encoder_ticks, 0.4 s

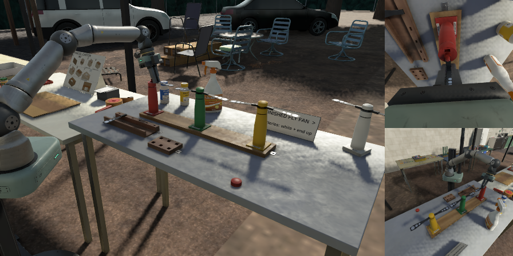R joints -68 52 -42 51 12 81 77, 518 471 193, 27 -21 -94, 61 79 0, 10. Torso joints 501. Base. Camera 684 -920 566, 1 91 -41, 100 -1 0
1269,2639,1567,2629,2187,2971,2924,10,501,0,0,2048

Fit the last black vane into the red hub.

1269,2638,1567,2627,2187,2973,2925,31,501,0,0,2048
